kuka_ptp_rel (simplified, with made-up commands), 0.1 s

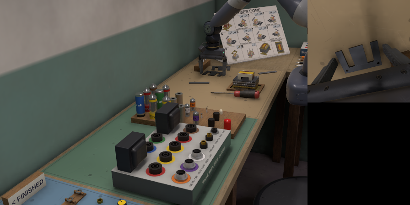R joints 19 60 72 0 48 -106, 562 -172 812, 0 0 -100, 100 -5 0, 110. Torso joints 516. Base. Camera 28 1426 1329, 45 -81 -37, -89 -46 -7

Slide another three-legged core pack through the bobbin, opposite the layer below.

PTP_REL {A1 0.04, A2 -0.04, A3 0.10, A4 0.13, A5 -0.17, A6 -0.12}
GRIP(85.9)
